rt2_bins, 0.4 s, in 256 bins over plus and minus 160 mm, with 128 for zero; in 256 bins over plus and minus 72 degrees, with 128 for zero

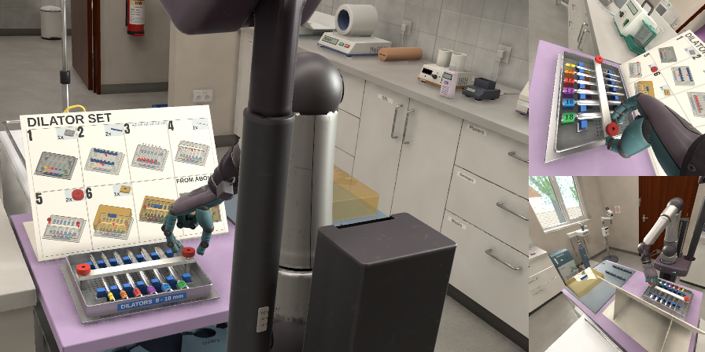R 450 10 64, 0 -1 -100, 63 78 -1, 34, tips 15 23 124, 24 71 125, 6 72 125, -10 40 66, -21 39 59. Base. Camera -612 480 679, 80 -47 -36, -48 -87 8

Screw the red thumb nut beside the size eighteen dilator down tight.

0 128 128 126 128 129 211 165 128 128 128 128 128 128 128 128 128 128 128 128 128 128 128 128 128 128
